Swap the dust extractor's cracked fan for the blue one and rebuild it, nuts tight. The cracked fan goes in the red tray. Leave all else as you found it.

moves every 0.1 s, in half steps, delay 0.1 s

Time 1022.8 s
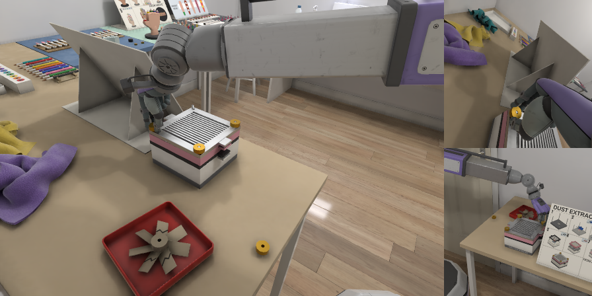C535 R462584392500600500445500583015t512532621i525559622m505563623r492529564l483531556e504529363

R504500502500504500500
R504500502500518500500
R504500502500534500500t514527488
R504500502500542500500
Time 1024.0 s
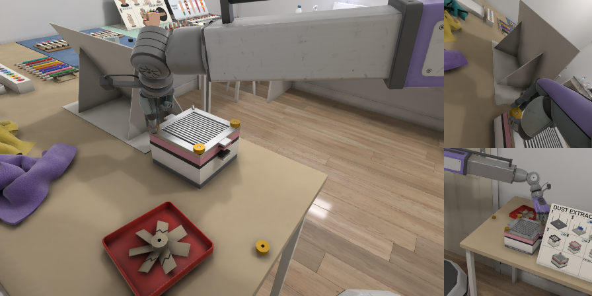C535 R462584393499600500474500597015t515530622i524559622m505562622r492529564l483531556e497530360

R505498501499534498500
R504498500499532498500t509528487m500485493
R504498500500520500500
hold
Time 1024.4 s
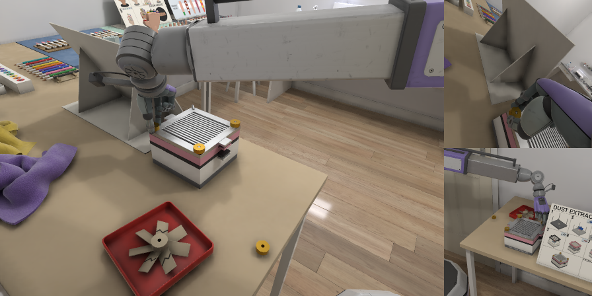C535 R462584393500600500496500600016t518530622i524560622m506562622r492529564l483531556e492530359

hold
R504498500500516500500t507528487
R504500500500530500500
R504500500499534498500
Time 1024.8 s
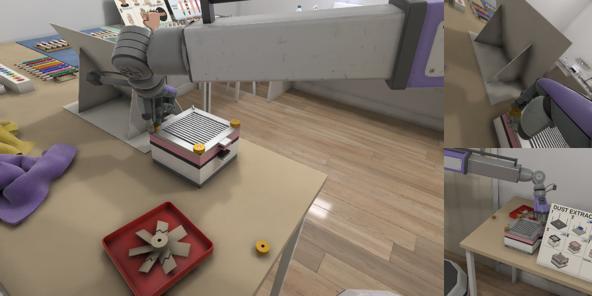C535 R462584393499600500504500600016t517530622i524560622m507563622r492529564l483531556e490530358

R504500500499532498500
R504500500500522500500
Rt504526489m498483492
Rt498522490
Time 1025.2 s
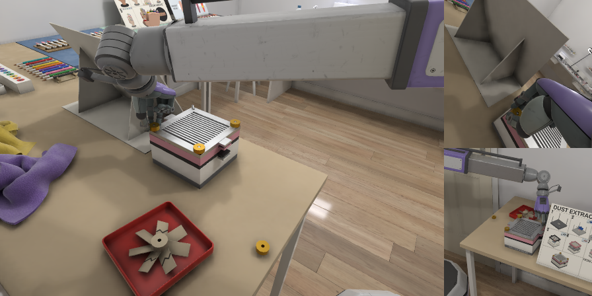C535 R462584393499600501521500598011t523534621i523558622m507563622r492529564l483531556e484530358

Rt498524490i498487495m499480491
R511498498499500498500t498518493i498490497m500485494
R508498498499496498500t500507498i499497499m499495498r500500499
R506496499499488498500t500501500i499500500m497500500r500500499
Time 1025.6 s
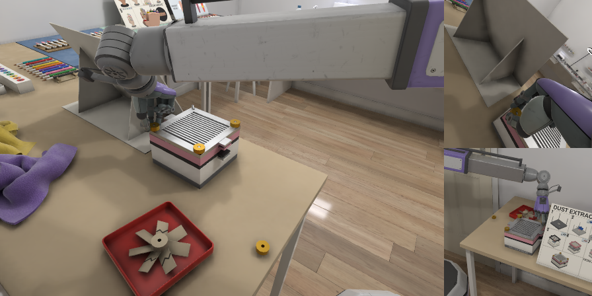C535 R462584393500600501521499598012t523534621i525558622m508563623r492529564l483531556e484530358

R508496498498458501500t500499500i499500500m499501500r499500500
R509498499498426501500i499500500r499500500
R507498500500408500500t499499499i499500500m500501499r500500499
R504498500500406500500t498497499i499501500m500503499r500500499
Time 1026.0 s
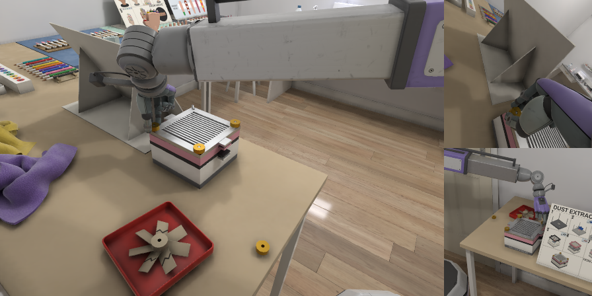C535 R462584393500600500484500599016t525533621i524561623m506565623r492529564l483531557e492529359

R504498500498404501500t494493500i499507500m500507500r500500503l500500502
R504498500499404503500t491491500i499512500r500501506l500499506
R503498501499404503500t493494501i499511499l500500510
R501496502499404503500t495497501i500504499m501501500l500500505
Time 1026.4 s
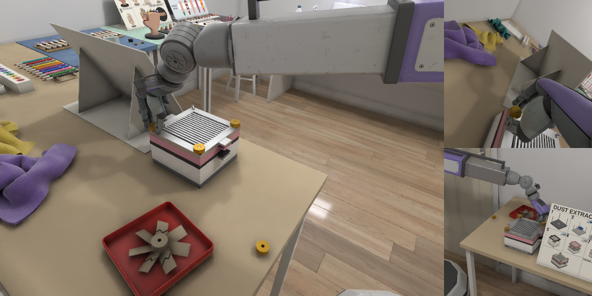C535 R463584392502600500419501559032t518525621i523572623m506572623r492529570l483531562e510529370

R502498503499406503500t497499501i501499500m501499500r499501503l500501507
R502498503498412504500t497499501i501497500r499501503l500501506
R501498502498442504500t497499501m500499500
Rt497499501i500499500r500501503l500501502
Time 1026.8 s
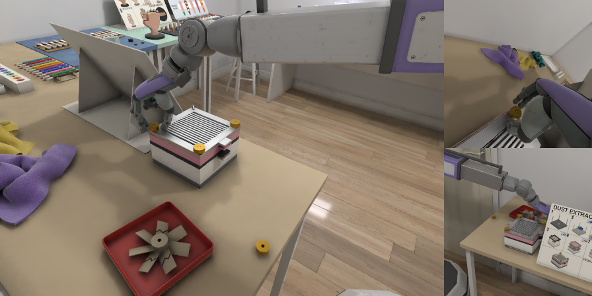C535 R463584392501600500400501507032t516525622i524571623m507571623r491531574l482531568e512529381

Rt497499501r500501502l500501502
R502500503r500500502
Rt498501500m500499500l501501502
Rt499505500i500496500m500496500r500500501
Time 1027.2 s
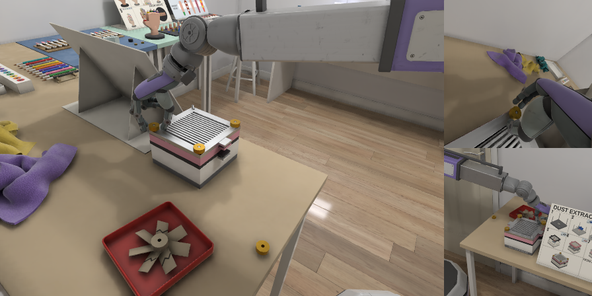C535 R463584392501600500400501503031t515525622i524571623m506571623r491531577l481532570e512529384

R501500502m500496500
Rt500505500i500495500m500496500
Rt500506499i500495500m500496500
Rt500506499i500495500m500496500
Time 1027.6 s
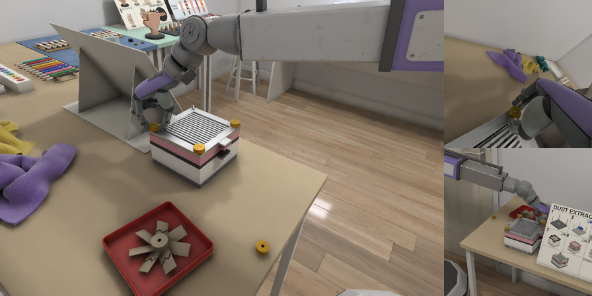C535 R463584392501600499400501503023t515528623i524566623m506566623r492532578l482532570e512529384

Ri500495499m500495500
Rt500506498i499497499m500498499
Rt502517494i498492498m499493497r500499496l501499497
Rt503527489i498487497m499488495l501499496
